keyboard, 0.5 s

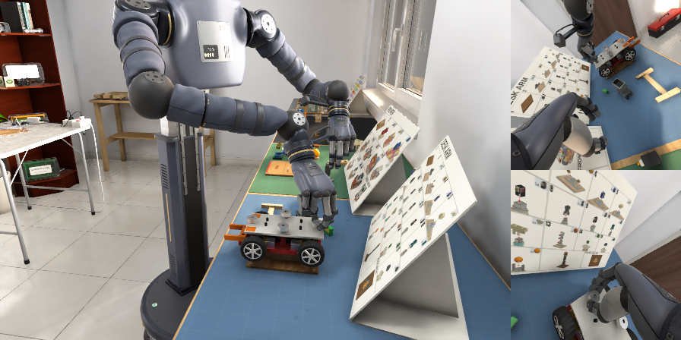R 141 362 694, 0 100 0, 41 0 -91, 16, tips 15 32 123, 24 61 124, 6 65 125, -10 43 56, -22 41 51. L 232 321 988, 0 100 0, 7 0 100, 37, tips 14 -20 125, 23 -73 125, 7 -73 125, -10 -40 66, -21 -39 59. Base. Camera 1216, 0 33 94, 100 0 0

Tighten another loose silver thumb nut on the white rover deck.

R> x15 thumb 2 4 -2 index 0 -1 0 middle 0 -1 -1
